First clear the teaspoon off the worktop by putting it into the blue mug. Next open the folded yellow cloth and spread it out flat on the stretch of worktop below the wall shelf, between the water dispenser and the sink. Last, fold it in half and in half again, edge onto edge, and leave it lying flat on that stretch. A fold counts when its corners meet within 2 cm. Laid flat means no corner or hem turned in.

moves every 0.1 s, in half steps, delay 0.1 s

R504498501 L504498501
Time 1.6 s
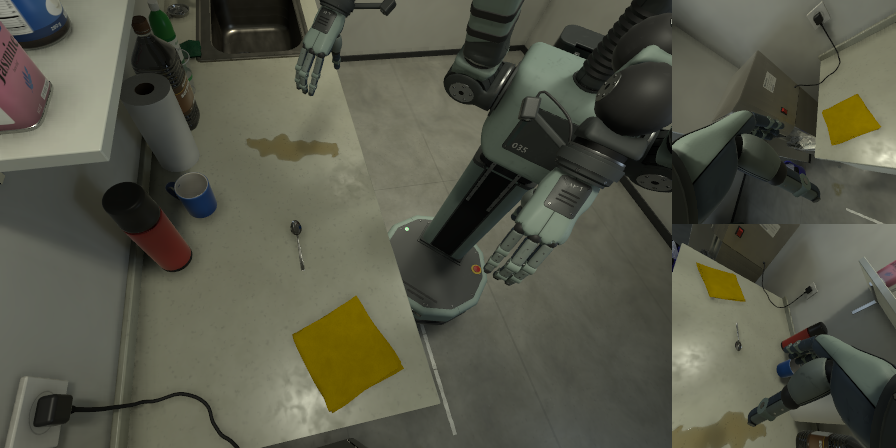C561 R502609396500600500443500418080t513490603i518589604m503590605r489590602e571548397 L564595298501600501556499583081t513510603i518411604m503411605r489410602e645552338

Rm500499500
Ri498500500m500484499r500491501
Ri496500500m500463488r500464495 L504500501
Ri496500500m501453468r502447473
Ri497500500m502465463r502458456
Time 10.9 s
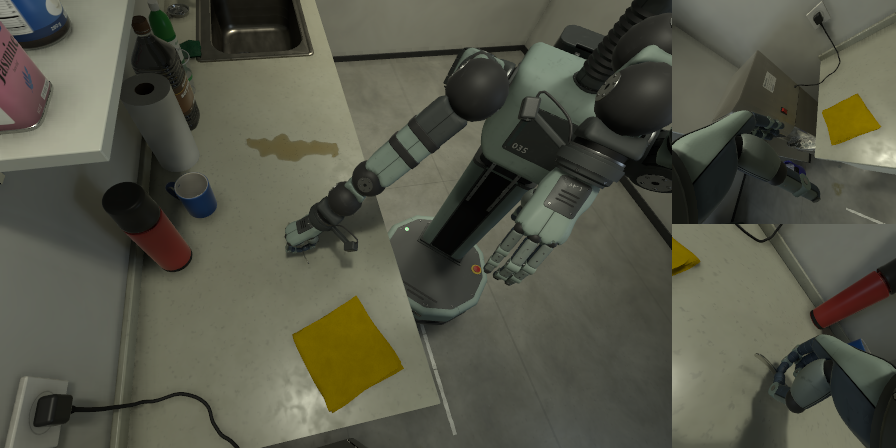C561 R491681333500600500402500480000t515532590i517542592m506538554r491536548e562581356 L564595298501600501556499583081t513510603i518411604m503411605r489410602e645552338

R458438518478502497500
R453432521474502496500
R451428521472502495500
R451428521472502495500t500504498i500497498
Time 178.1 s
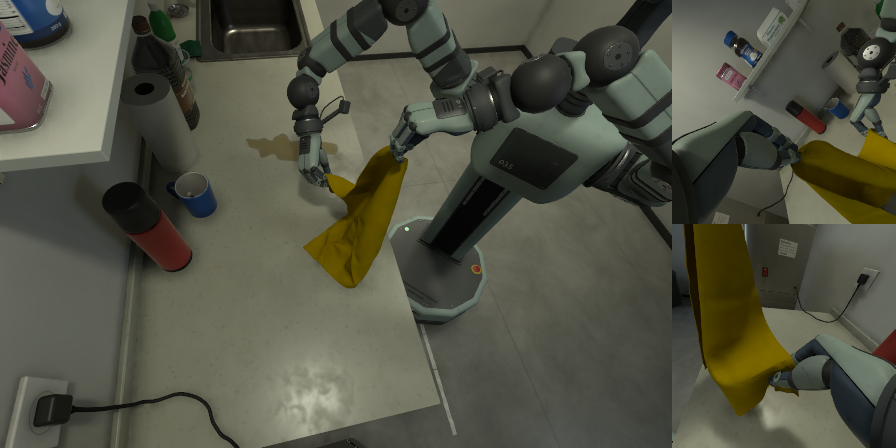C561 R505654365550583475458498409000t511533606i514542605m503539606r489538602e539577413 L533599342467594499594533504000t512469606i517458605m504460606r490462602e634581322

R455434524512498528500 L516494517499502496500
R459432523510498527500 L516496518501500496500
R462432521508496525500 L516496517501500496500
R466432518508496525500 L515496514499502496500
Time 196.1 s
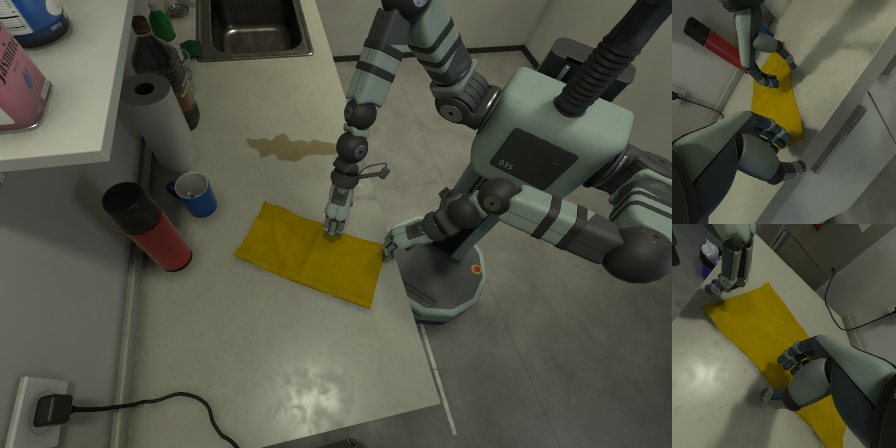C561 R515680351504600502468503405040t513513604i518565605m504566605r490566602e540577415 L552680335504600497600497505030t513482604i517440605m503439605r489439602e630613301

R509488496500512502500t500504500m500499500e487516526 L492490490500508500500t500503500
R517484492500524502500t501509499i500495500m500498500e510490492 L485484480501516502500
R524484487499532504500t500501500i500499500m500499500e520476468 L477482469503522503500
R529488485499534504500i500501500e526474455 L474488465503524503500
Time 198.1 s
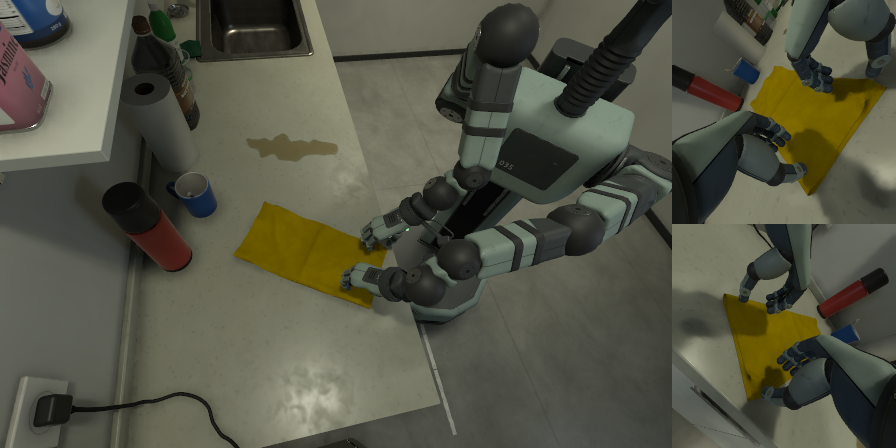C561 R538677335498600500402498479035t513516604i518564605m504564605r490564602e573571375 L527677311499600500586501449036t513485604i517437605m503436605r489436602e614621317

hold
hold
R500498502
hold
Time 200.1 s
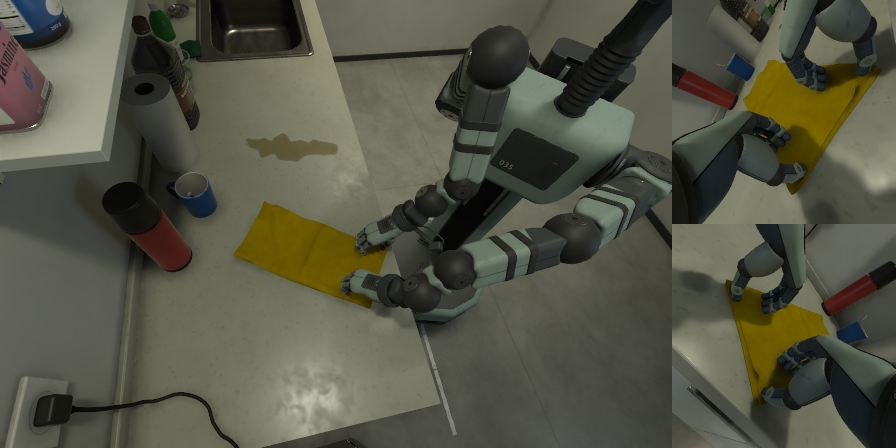C561 R536685335497600500402497479036t513515604i518564605m504564605r490564602e571576370 L528685310499600501586502449036t513485604i517437605m503436605r489436602e615625315

R502506500 L503506503
L504508501
L504506501
hold
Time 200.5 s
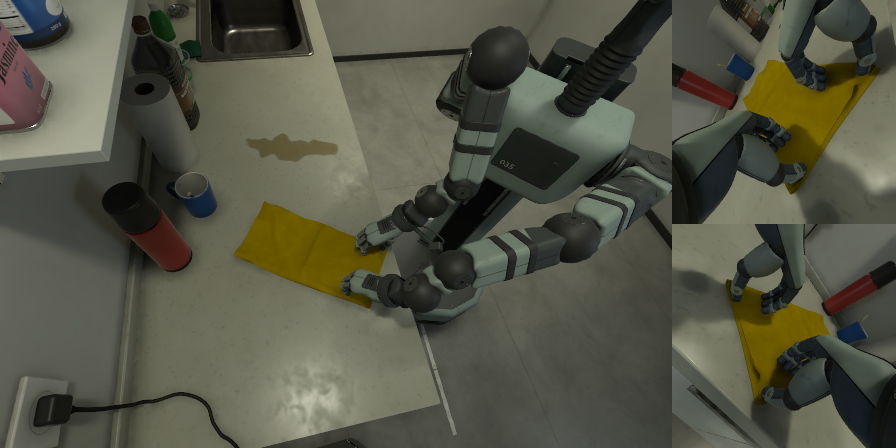C561 R536685335497600499402497479035t512516604i518564605m504564605r490564602e570577369 L528685310498600501586502449035t512485604i517437605m503436605r489436602e615625315

R502504500t501499501
Rt501501501i500498500m500499500r500499500 L504504501t500498500i500501500m500502500r500502500
R502502500t500504500i500495500m500495500r500495500 Lt500495500i500504500m500505500r500505500
R500502498t500505500 L501502502
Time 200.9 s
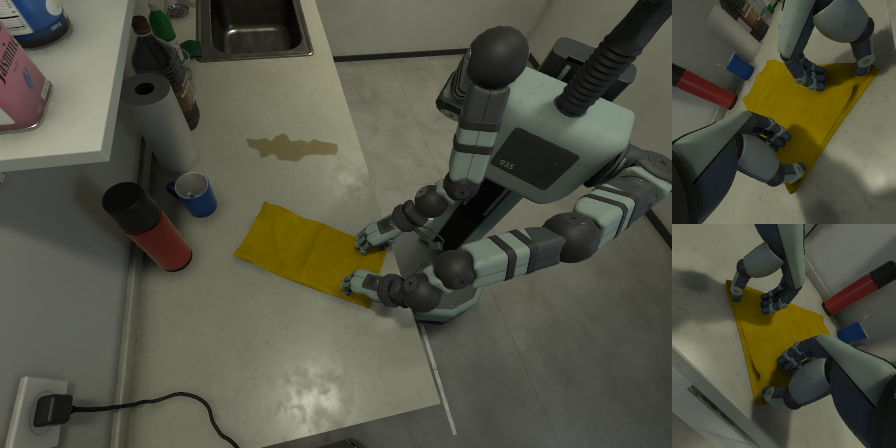C561 R536685335498600500402498479035t512516604i518563605m504563605r490564602e570577369 L528685310499600501586502449035t512484604i517437605m503437605r489436602e615625315

Ri500495500m500495500r500495500 Li500504500m500505500r500505500
R499502498t501505500i500495500m500495500r500495500 L501504504t501496500i500504500m500505500r500505500
R501502496i500495500 Lm500505500r500505500
R501502496t501505500i500495500m500495500r500495500 L503502505t501496500i500504500m500505500r500505500
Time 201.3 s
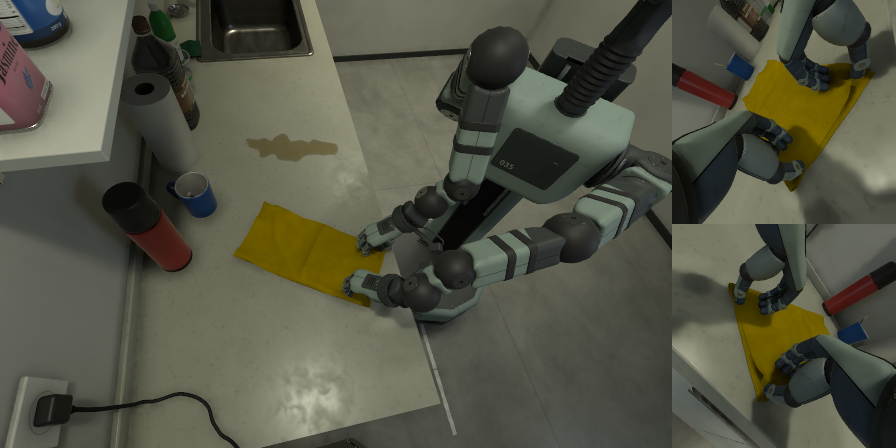C561 R536685335498600500402498479023t512520605i518556605m504556605r490557602e570577369 L528685310499600501586502449024t512480604i517443605m503444605r489444602e615625315

R501502496t501505500i500495500m500495500r500496500 Lt500496500i500504500m500505500r500505500
R499502498t501505500i500495500m500495500r500495500 Lt500496500m500505500r500505500
R499502498t501505500i500494500m500495500r500495500 L503504505t500496500i500504500m500505500r500505500
R500502498t501505500i500494500m500495500r500495500 Lt500496500i500504500m500505500r500505500
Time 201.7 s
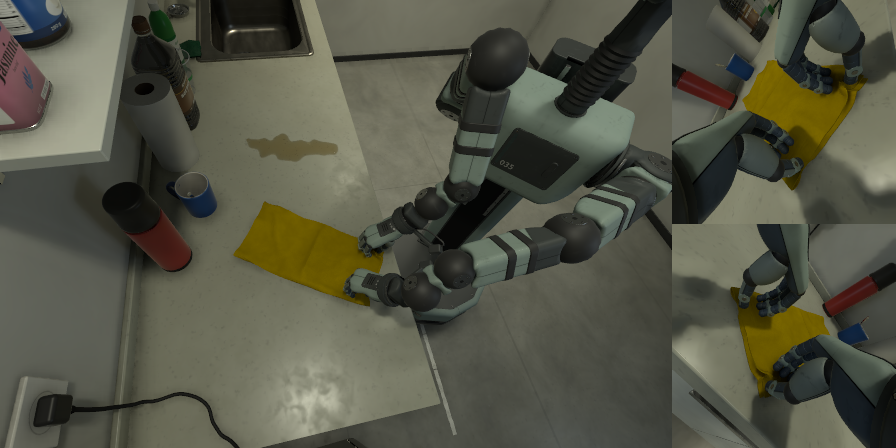C561 R536685334498600500402498479013t512525605i518550606m504550605r490551602e570577369 L528685311499600501586502449016t512477604i517447605m503450605r489450602e615625315

R500502498t500505500i500494500m500495500r500495500 Lt501495500i500504500m500505500r500505500
R501502496t500505500i500494499m500495500r500495500 L501502502t501495500i500504500m500505500r500505500
Rt500505500i500494499m500495500r500495500 Lt501495500i500504500m500505500r500505500
R500502500t501505500i500495499m500495500r500495500 Lt501495500i500504500m500506500r500505500
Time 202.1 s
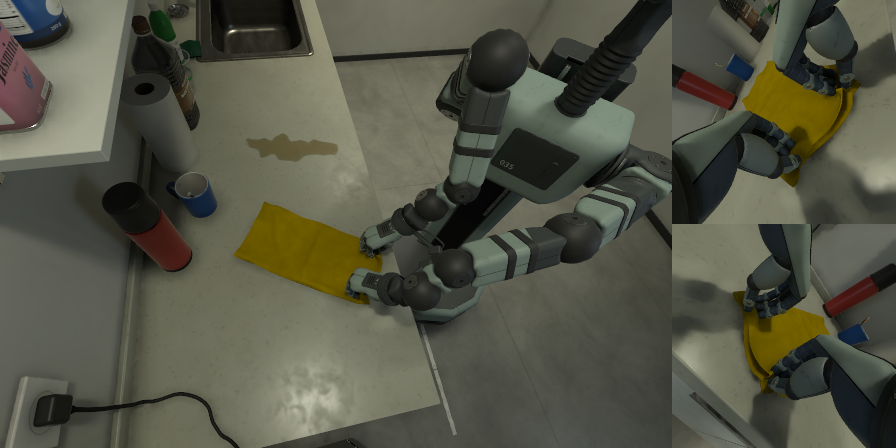C561 R536685333497600500402497479002t512529605i518544606m504545605r490546602e570577369 L528685311499600501586502449007t512473604i517451605m503455606r489455602e615625315

Rt501506500i500495499m500495500r500495500 L503504503t500494500i500505500m500506499r500505500
Rt501504499i500498499m500499499r500495500 Lt500494500i500505500m500505499
Rt501512497i499494498m500496498 Lt500493499i500505499
Rt502518494i498490496m500494497 Lt500498499i500506498
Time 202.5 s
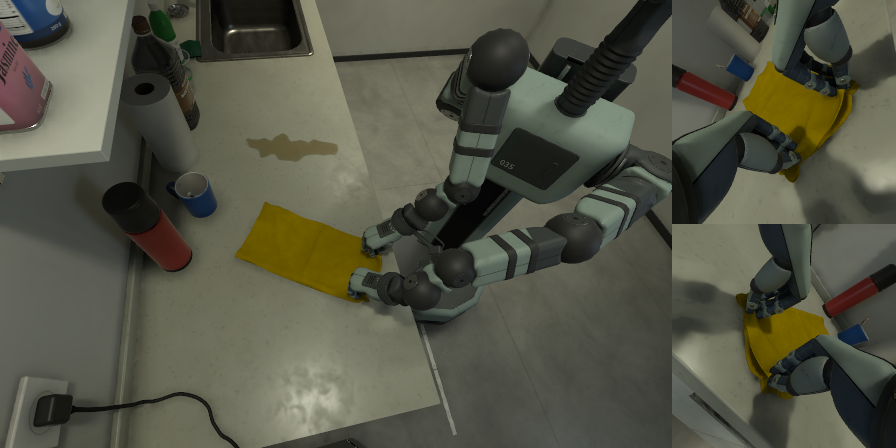C561 R536685333497600500402497479000t512531605i518542606m503543606r490539602e570577369 L528685311498600501586502449000t513470605i517456606m503460606r489461602e615625315

Rt503521492i498487495m500492497 Lt500492498i500504499
Lt501486495i499507497m501505497
Rt503522491 Lt502479492i499510496m501507496
Rm502493496 Lt502479492i499510496
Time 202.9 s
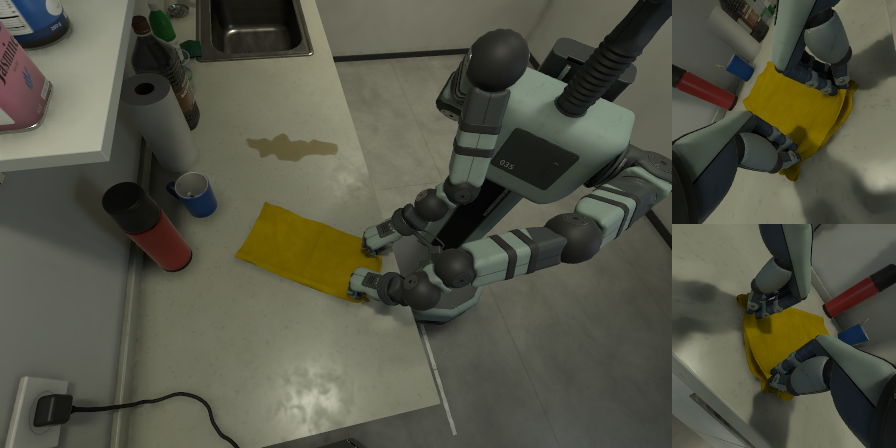C561 R536685333497600500402497479000t511531605i517541605m502541606r490538602e570577369 L528685311498600501586502449000t513469605i517458605m503460606r489462602e615625315

Ri499487494
hold
Ri499488495
hold
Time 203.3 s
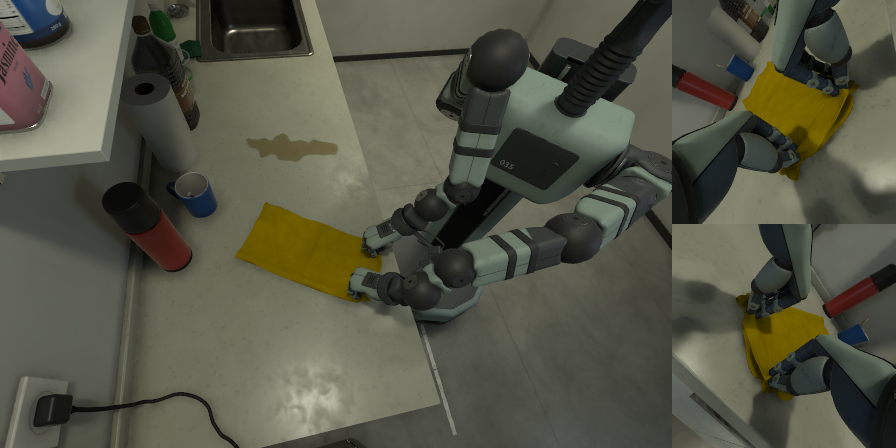C561 R536685333497600500402497479000t512531605i519539604m503541606r490538602e570577369 L528685311498600501586502449000t513469605i517457606m503460606r489462602e615625315

hold
hold
R499490504 L500492502
R497478503 L499478504
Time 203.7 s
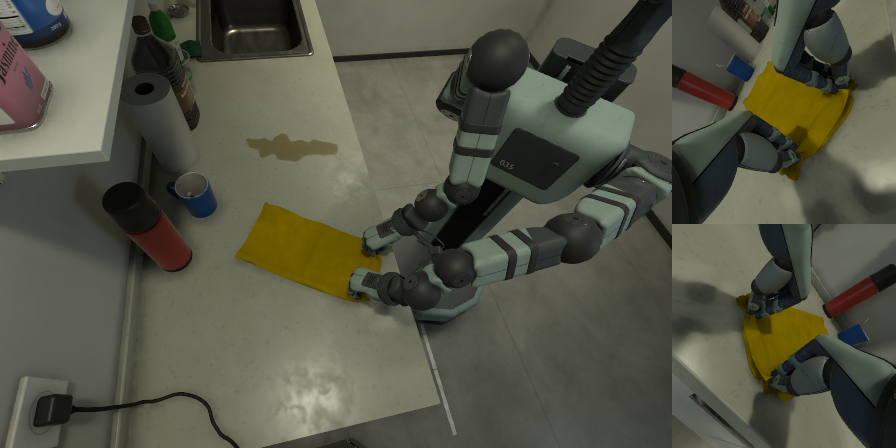C561 R536684333497600500402497479000t510531605i515540604m503541606r490538602e570577368 L528685311498600501586502449000t513469605i517457606m503460606r489462602e615625315

R495468503 L499468504t502480492
R497466503 L501464504i499511495
R500466502 L501464504
R500470502 L501470504
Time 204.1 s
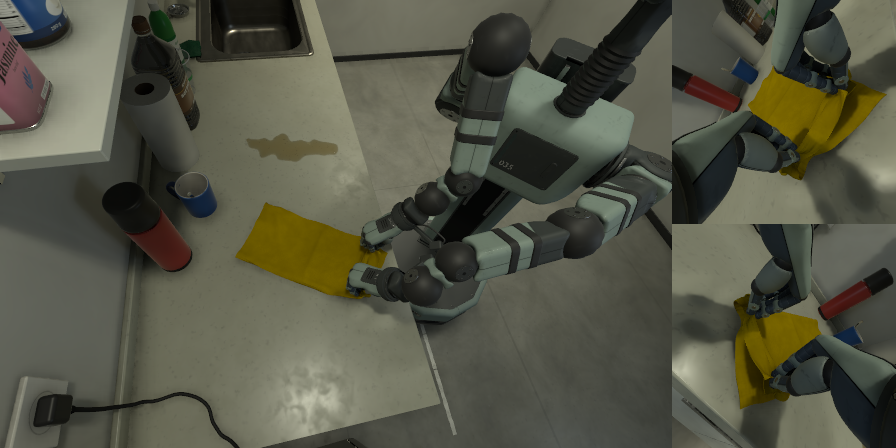C561 R534678333497600499402497479000t510531605i515540605m503541606r490538602e571574373 L527678312499600501586502449000t512468605i516457606m503460606r489462602e615622316

R500482500 L501482502
hold
Li502511496
hold
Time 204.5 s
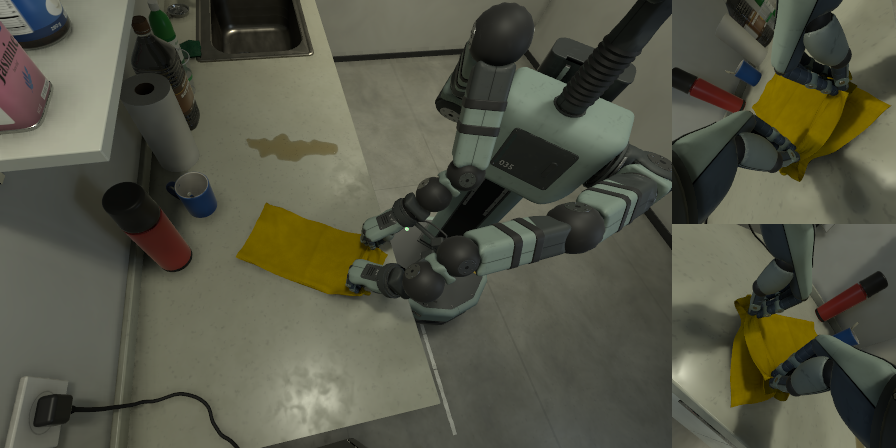C561 R534675333498600500402498479000t510531605i515540605m503541606r490538602e572572376 L526675312499600501586502449000t512468605i515457605m502460606r489462602e614620317

hold
hold
L505500503
L507500504
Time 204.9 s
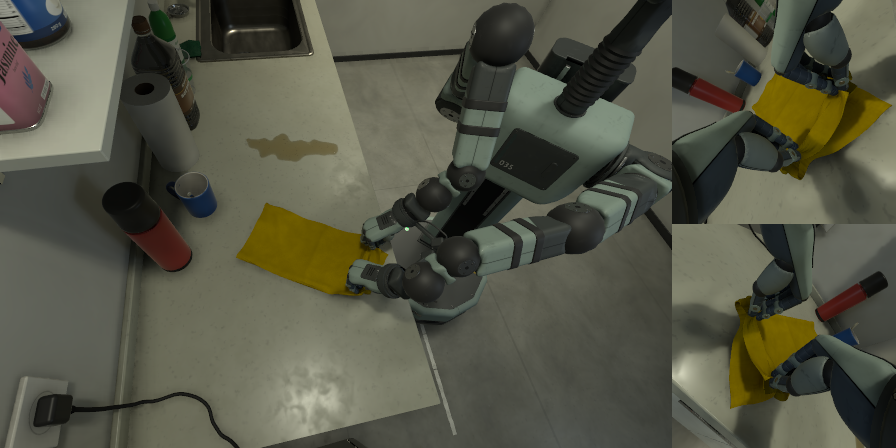C561 R534675333498600500402498479000t510531605i515540605m503541606r490538602e572572376 L526676312499600501586502449000t514468605i518458606m503462605r489462602e614620317

hold
R504498501
L504498501
hold
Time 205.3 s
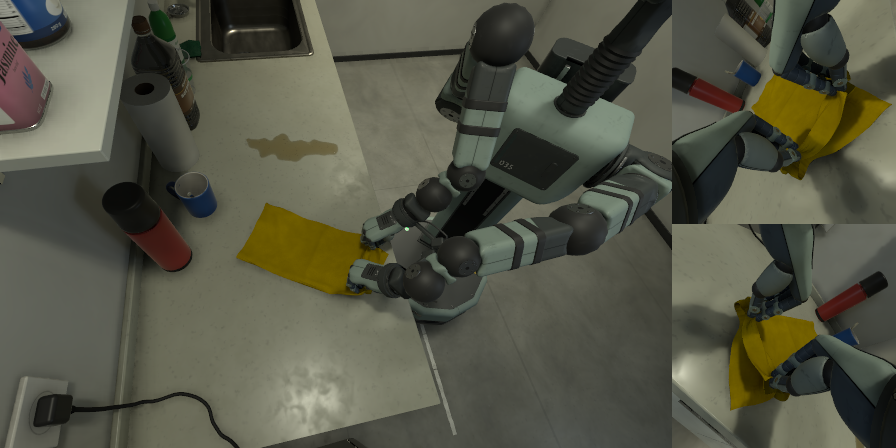C561 R534675333498600500402498479000t510531605i515540605m503541606r490538602e572572376 L527676312499600501586502449000t514468605i518458606m503462605r489462602e615620317

hold
R501510502 L506510500
R500520502 L509522498
R500526502500500498500 L509526496
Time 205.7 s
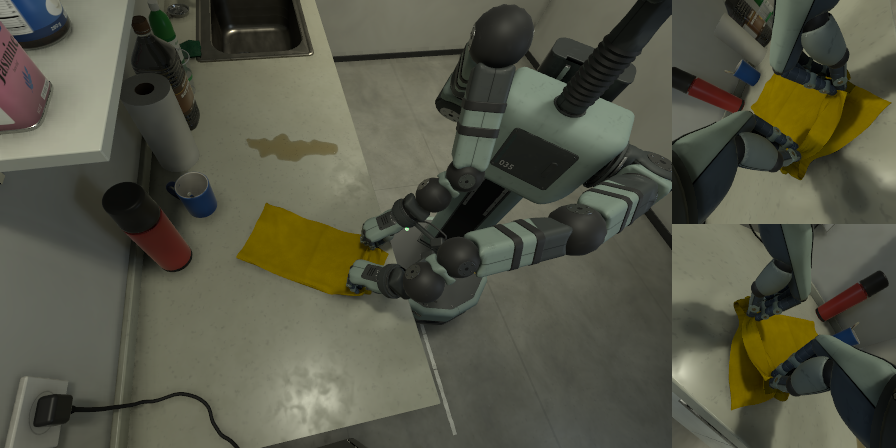C561 R534677333498600500402498479000t510531605i515540605m503541606r490538602e571572375 L527677312499600501586502449000t514468605i518458606m503462605r489462602e615620317

R500524502 L507526496
R500524502499500498500 L507526498
R500520502 L508522500
R501512502 L506512500
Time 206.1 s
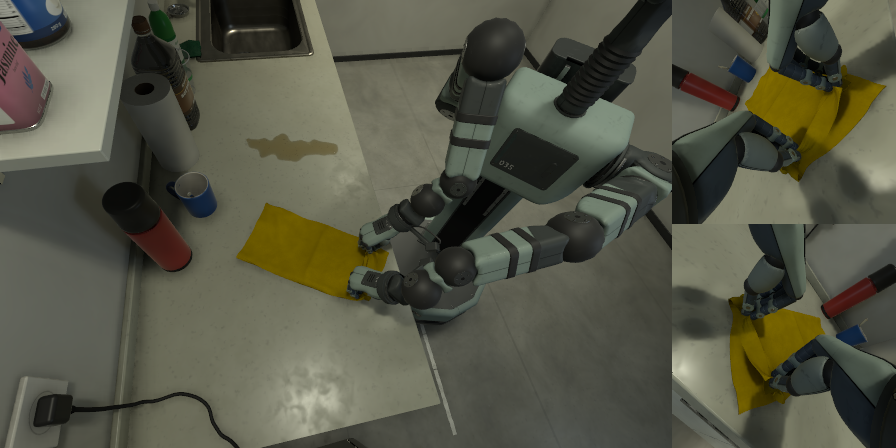C561 R533682333499600499402499479000t510531605i515540605m503541606r490538602e569575372 L528683311499600501586502449000t514468605i518458606m503462605r489462602e615623315

hold
hold
hold
R502502499502500500500t506530486i501484492m502491495
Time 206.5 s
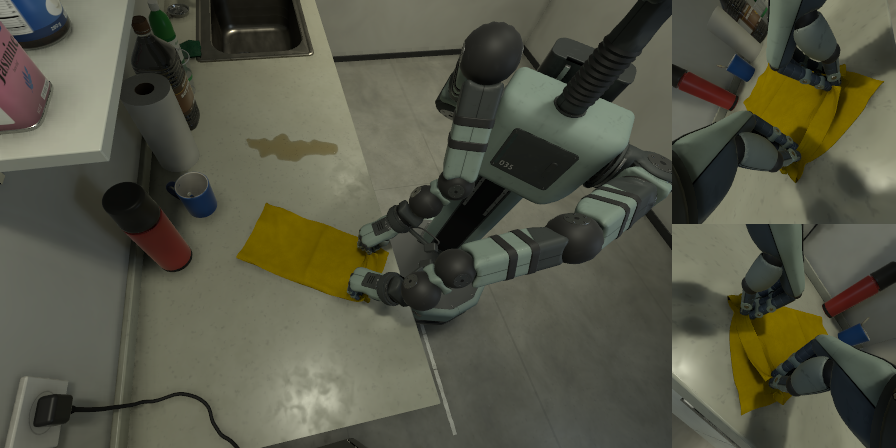C561 R533683334499600499402499479000t510531605i515540605m503541606r490538602e568576371 L528684311499600501586502449000t514468605i519458606m503462605r489462602e615624314

R503504495t507534482i500482490m502489494
R504506493
R502506492t506533482i498481490
R501504494
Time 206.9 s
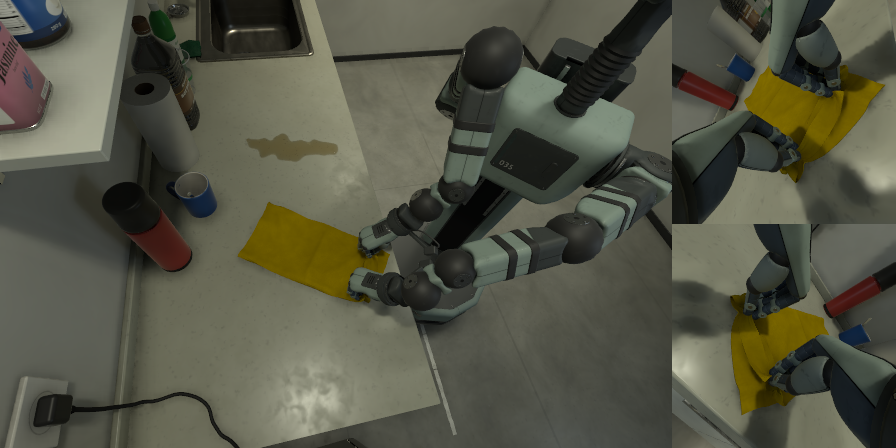C561 R533685332499600500402499479000t512533605i518540605m503540605r490538602e569577370 L528684311499600501586502449000t514468605i518458606m503462605r489462602e615624314

hold
R504500499t504529485i498485492m501494496r499503500
R506500500t502511495i500502500m501506500r499512502
R508500502t501489499i500518501m500520501r499520501
